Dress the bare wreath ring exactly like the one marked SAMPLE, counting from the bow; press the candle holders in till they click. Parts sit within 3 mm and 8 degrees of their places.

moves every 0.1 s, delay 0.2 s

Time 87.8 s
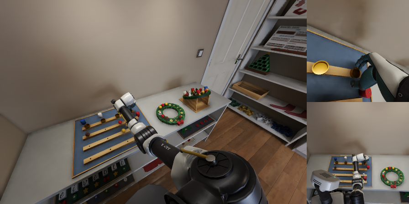C539 R451652410500600500484500599042t515517625i523575626m506572626r490540566l478539559e494607316

Rt500503499i500496499m500496499
Rt501509497i499493497m500492497r500501498l501500498
Rt501510497i499491498m500490497r500500497
R500495498t501513496i499490497m500489496r500500497l501501497
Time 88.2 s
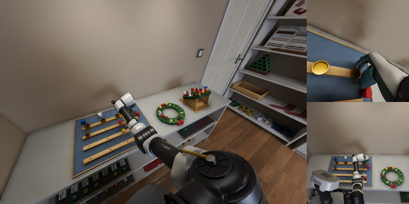C539 R451652411500600500484500599031t515523625i524569626m506570626r490540566l478539559e494607316

R501487497t501515496r500500497
R501476498t501516496i498490497r500500497l501500498
R503464498r500500497l500500498
R512459501500501500500r500500497l500500498
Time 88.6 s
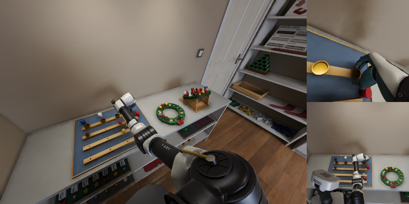C539 R451651410500600500484500599029t515523624i525567625m506568625r490540563l479540556e494607315

R526461507500503500500t501511498i499494499m500493498l500500498
R541471512500504500500r500501497l500501498
R551483515500504500500l500501498
R556494515500504500500
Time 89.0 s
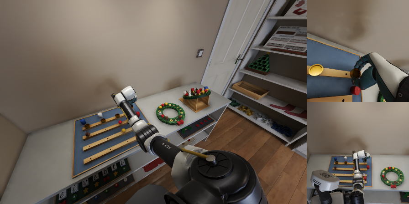C539 R456638412500600500486500599029t515523624i524567625m506568625r490540559l479540553e496606318

R556496515500505500500r500501499l500501499
R556497515500505500500
R556497515500505500500
R556498515500505500500r499501499
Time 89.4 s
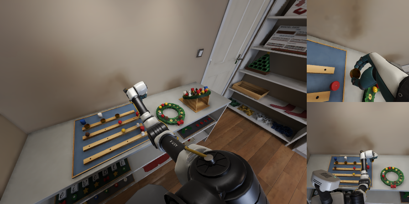C539 R476634418500600500492500600030t515522624i524567625m507568625r490541557l478541551e509608323

R557498515500505500500
R556498515500505500500
R557497516500505500500
R556497516500505500500
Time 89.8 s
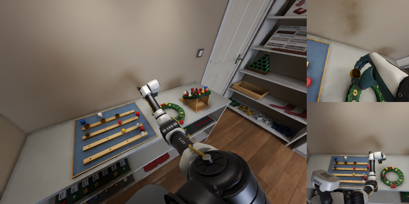C539 R499634425500600500499500600030t515522624i524567625m507568625r490542556l478542551e525607327

R556497515501504499500
R555500514501504499500t501513497r500501500
R554504514501505500500
R544511511500504500500t501515497i499493498m499492497
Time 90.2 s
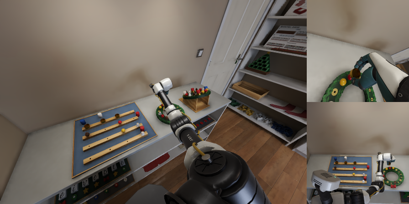C539 R521634432500600500505500600030t515522624i524567625m507568625r490542556l478542551e537602331

R528520507t501517496i499492498m499491497
R512523502500501500500i499491498
R503520499
R500512498
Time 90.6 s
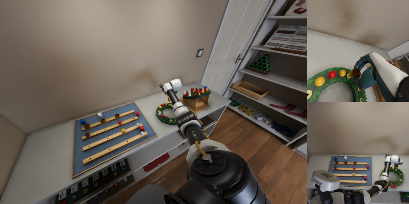C539 R538639438500600500510500600029t515523624i524566625m506567625r490543556l478542551e542597333

R500506497501500499500t501512497i499495498m500494498
R500501498
hold
Rt501512498
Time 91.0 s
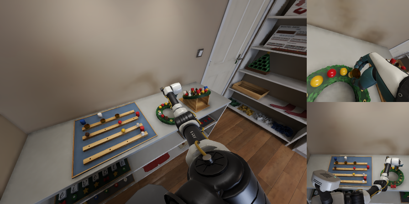C539 R540646438500600500510500599029t515522624i524566625m506567625r490543556l478542551e540598333

hold
hold
hold
R500498498500500499500
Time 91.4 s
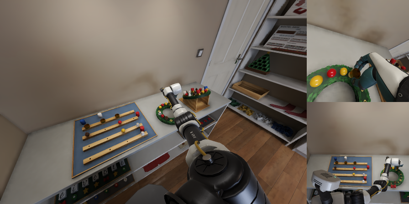C539 R540646438500600500510500599030t516522624i524566625m506567625r490543556l478542551e540598333

R499501499499500498500
R498502499498500497500
R498503499
R499501498
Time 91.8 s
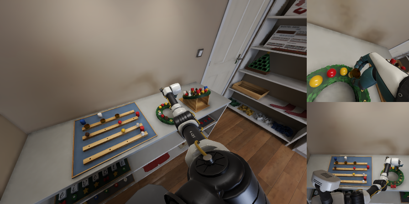C539 R539647439502600499510501599030t516522624i524566625m506567625r490543556l478542551e539598333

R500501497500500499500
R500500497
R500500497
R500500498
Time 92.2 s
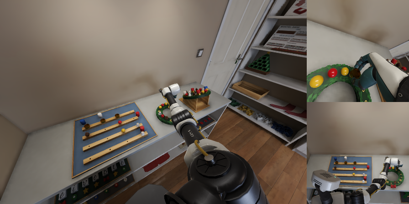C539 R539649439504600498510502599030t516522624i524566625m506567625r490543556l478542551e536596334

R500500497
R500500498
R500499497
hold
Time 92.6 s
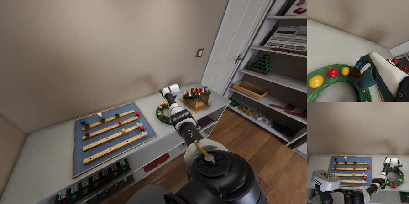C539 R539650439504600498510502599030t516522624i524566625m506567625r490543556l478542551e536596334

hold
hold
hold
hold
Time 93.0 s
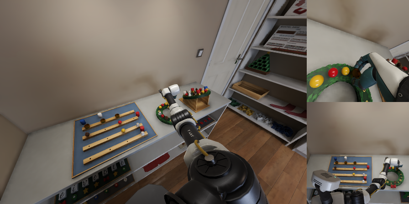C539 R539650439504600498510502599030t516522624i524566625m506567625r490543556l478542551e535596334

R500498497
hold
Rt500512497
R500498497
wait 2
R500499497t500518496i499492498m500491497
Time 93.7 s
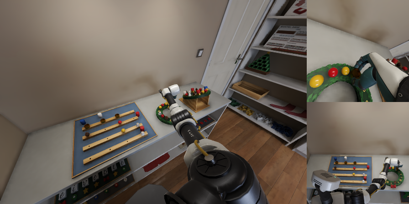C539 R539650439504600498510501599030t515522624i524567625m506567625r490543556l478542551e536596334

R500501497t502527492i498487497m500486495
R500503497t502528491i498486496
R500505497t503532489i498485495m500484493
R500506497t503535486i497483494m499482492
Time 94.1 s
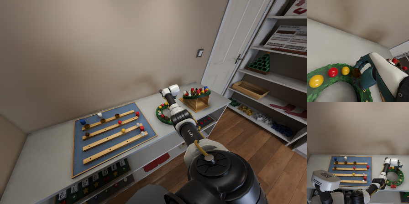C539 R539650439504600498510501599028t515523624i524566625m506567625r490543556l478542551e536596334

R500508497t504539484i497481493m499480491
R500506497
R500508496
R500509497
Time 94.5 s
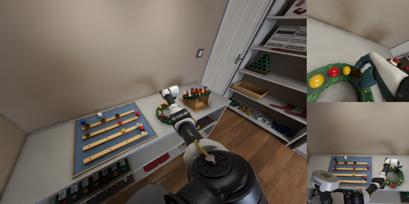C539 R539652439504600498510501599027t515524624i524565625m506567625r490543556l478542551e534596335

R500509497
hold
R500506497
R500500497
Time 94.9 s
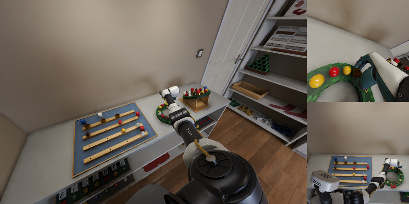C539 R539653440504600499510501599027t515524624i525565625m506567625r490543556l478542551e533595336

R500498496
R500497496
hold
hold
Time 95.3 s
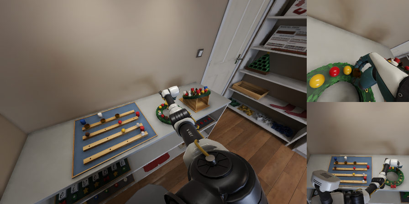C539 R539653439504600498510501599027t515524624i525565625m506567625r490543556l478542551e534595335

Rt504538484i497483494m499481492
R501497497t502519495i498492498m500491497
Rt500499500i499500500m500499500
R501496497t500497500i500502500m500502500
R500496497t500496500i500503500m500504500
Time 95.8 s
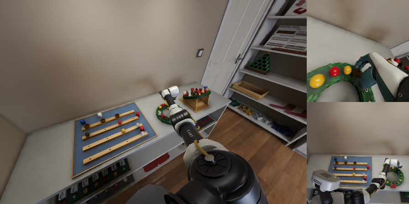C539 R539653438504600498510501599028t515524624i525565625m506567625r490543556l478542551e535596334

R500495497t500490500i500511500m500511500r500499502l500499501
R500494497t500483500i501523500m500521500r500497504l501497503
R500490498502500503500t500487500i499518500m500515500r500498506l501498505
R500484497502500504500i499509500r500499504l500499503
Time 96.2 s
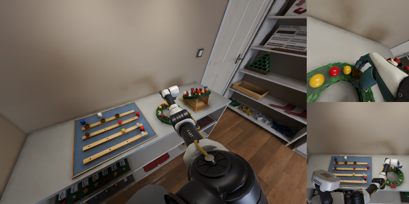C539 R539653438504600498510502599039t515518624i525571625m506573625r490543557l478541551e535596334

R497473496502500503500l500500502
R491465493r500500502l500500502
R475468486r500500502
R460477479t500501500r500500502l501500502
